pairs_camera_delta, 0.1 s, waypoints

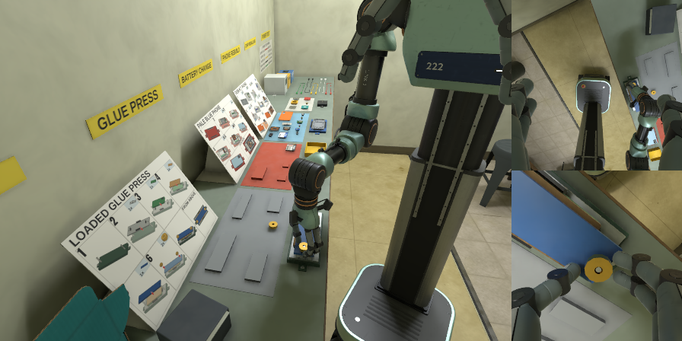R 137 211 806, 5 86 51, 45 44 -78, 34, tips 0 -26 146, 12 25 146, -12 25 146. L 165 -96 285, 6 86 51, -78 -28 56, 126, tips 0 75 145, 12 -74 147, -12 -74 147. Base. Camera 663, -5 -86 -51

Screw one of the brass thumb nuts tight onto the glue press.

R: position x=-1 y=+1 z=-1 rotation rx=-2.8 ry=-45.3 rz=-27.2 grip=-1 thumb thumb_x=+0 thumb_y=+1 thumb_z=+0 index index_x=+0 index_y=+0 index_z=+0 middle middle_x=+0 middle_y=+0 middle_z=+1 | L: position x=+0 y=+0 z=+0 rotation rx=+0.0 ry=+0.0 rz=+0.1 | base forward=+0 left=+0 turn_left=+0.0
